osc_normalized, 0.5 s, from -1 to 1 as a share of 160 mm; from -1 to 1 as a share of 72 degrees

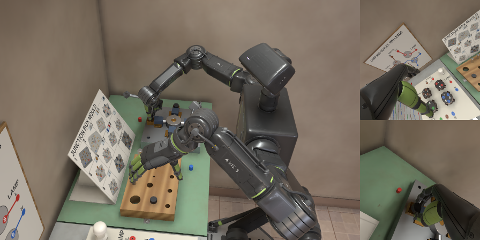R 492 -318 94, 0 0 -100, -9 -100 0, 19, tips 14 29 124, 24 64 125, 6 62 125, -10 40 59, -21 41 53. L 353 390 470, 0 0 -100, -100 0 0, 96, tips 15 12 123, 21 -106 124, 4 -106 125, -13 -107 122, -28 -104 102. Base. Camera 255 1013 1173, 5 -77 -63, -100 -9 3

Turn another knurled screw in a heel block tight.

[0.004, 0.003, 0.004, 0.003, 0.001, -0.804, 0.89, -0.002, -0.049, 0.020, 0.005, 0.023, 0.011, 0.000, 0.019, 0.010, 0.002, 0.004, -0.007, -0.004, 0.006, -0.014, 0.000, 0.002, 0.000, 0.000, 0.000, 0.000, -1.00, 0.000, 0.000, 0.000, 0.000, 0.000, 0.000, 0.000, 0.000, 0.000, 0.000, 0.000, 0.000, 0.000, 0.000, 0.000, 0.000, 0.000, 0.000]
